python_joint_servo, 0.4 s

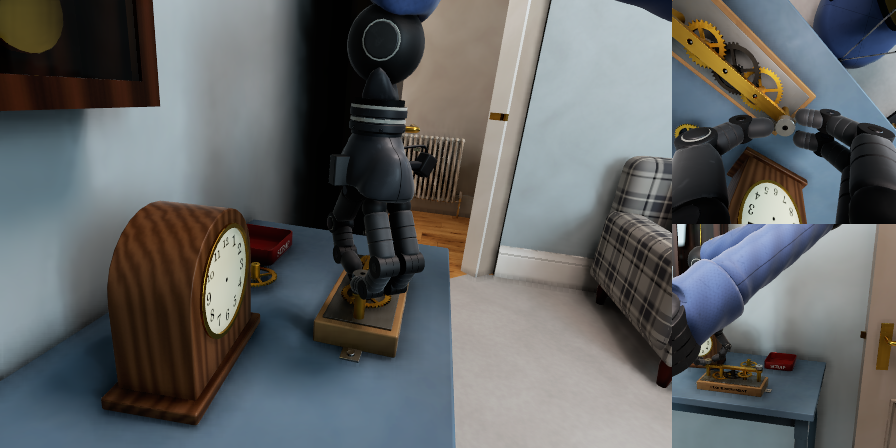R joints 119 21 -114 125 -64 14 52, 585 -14 83, 1 0 -100, -76 65 -1, 24, tips 0 -24 158, 15 22 160, -15 23 160. Torso joints 540. Base. Camera 443 401 299, 38 -87 -32, -91 -42 7
arm.servo_j([2.074, 0.371, -1.996, 2.181, -1.124, 0.243, 0.903])
arm.gripper.move(0.024)
arm.move_thumb(0.000, -0.024, 0.158)
arm.move_index(0.015, 0.022, 0.160)
arm.move_middle(-0.015, 0.023, 0.160)
torso.move(0.540)
base.move(0.000, 0.000, 0.000)

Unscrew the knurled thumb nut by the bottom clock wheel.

arm.servo_j([2.060, 0.378, -1.975, 2.184, -1.147, 0.242, 1.677])
arm.move_index(0.015, 0.023, 0.160)
arm.move_middle(-0.015, 0.022, 0.160)
torso.move(0.539)
